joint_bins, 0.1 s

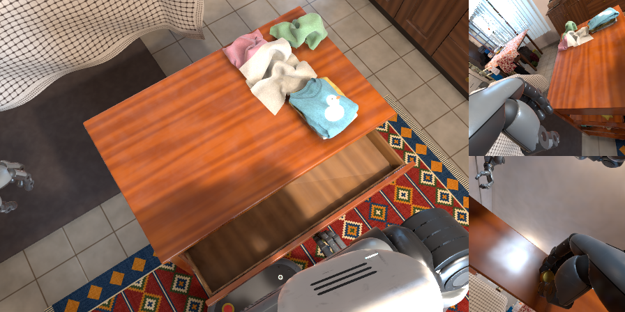R joints -31 -1 24 42 153 -105 -161, 175 -222 679, 96 7 -26, 26 3 96, 13, tips 15 33 122, 25 61 124, 6 63 125, -13 57 121. L joints 34 93 -30 104 116 -59 -35, 555 363 1067, 1 0 -100, -62 78 -1, 29, tips 16 -24 123, 26 -69 124, 6 -70 125, -15 -70 121. Torso joints 693. Base. Camera 143 74 1834, 32 -17 -93, -50 -87 -1

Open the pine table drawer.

128 128 129 126 128 127 128 1 128 128 128 128 128 128 128 128 128 128 128 128 128 128 128 128 128 128 128 79 128 128 128 128 128 128 128 128 128 128 128 128 128 128 128 128
